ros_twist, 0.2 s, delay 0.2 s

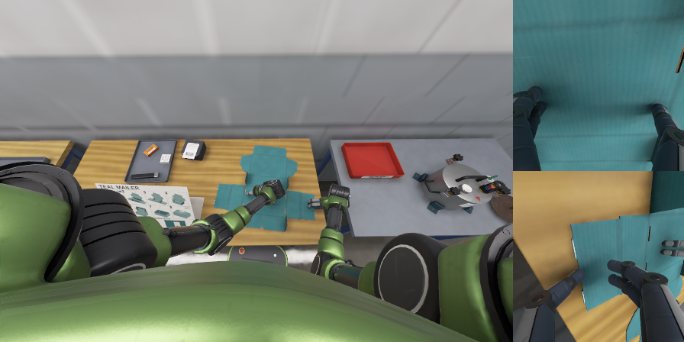R 402 -275 31, 1 49 -87, 0 87 49, 32, tips 0 -28 147, 12 21 146, -12 21 146. L 421 21 11, 7 -2 -100, 15 99 -1, 126, tips 0 83 140, 12 -83 141, -12 -80 142. Base. Camera 91 6 983, 46 6 -89, 12 -99 0

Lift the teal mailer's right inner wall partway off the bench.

right_twist: {linear: {x: -0.003, y: 0.039, z: 0.094}, angular: {x: 0.00, y: 0.00, z: 0.00}}
right_gripper: {position: 0.022}
right_thumb: {thumb_x: 0.000, thumb_y: 0.013, thumb_z: -0.001}
right_index: {index_x: 0.000, index_y: 0.000, index_z: 0.000}
right_middle: {middle_x: 0.000, middle_y: 0.000, middle_z: 0.000}
left_twist: {linear: {x: 0.000, y: 0.000, z: 0.000}, angular: {x: 0.00, y: 0.00, z: 0.00}}
left_gripper: {position: 0.126}
left_thumb: {thumb_x: 0.000, thumb_y: 0.019, thumb_z: -0.005}
left_index: {index_x: 0.000, index_y: -0.011, index_z: -0.005}
left_middle: {middle_x: 0.000, middle_y: -0.012, middle_z: -0.005}
cmd_vel: {linear: {x: 0.000, y: 0.000}, angular: {z: 0.00}}
